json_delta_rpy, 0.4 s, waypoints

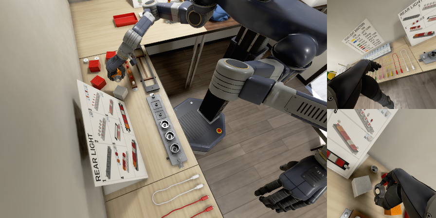R 511 -324 91, 1 0 -100, 96 -29 1, 21, tips 15 21 124, 16 72 125, 6 44 69, -10 41 61, -21 40 55. L 401 437 299, 0 0 -100, -100 0 0, 96, tips 15 12 123, 21 -106 124, 4 -106 125, -13 -107 122, -28 -104 102. Base. Camera 693 272 792, -33 -36 -87, -79 61 4

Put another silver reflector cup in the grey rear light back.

{"right": {"position": {"x": -25.3, "y": 95.5, "z": 21.3}, "rotation": {"roll": -0.3, "pitch": 0.4, "yaw": 0.0}, "grip": 0.07, "thumb": {"thumb_x": 1.0, "thumb_y": 13.1, "thumb_z": -2.6}, "index": {"index_x": 1.6, "index_y": -13.8, "index_z": -3.0}, "middle": {"middle_x": 0.0, "middle_y": 0.0, "middle_z": -4.9}, "ring": {"ring_x": 0.1, "ring_y": 1.2, "ring_z": -4.7}, "little": {"little_x": -0.4, "little_y": 0.8, "little_z": -3.2}}, "left": {"position": {"x": 0.1, "y": 0.4, "z": -0.6}}, "base": {"forward": -0.1, "left": 0.0, "turn_left": 0.0}}
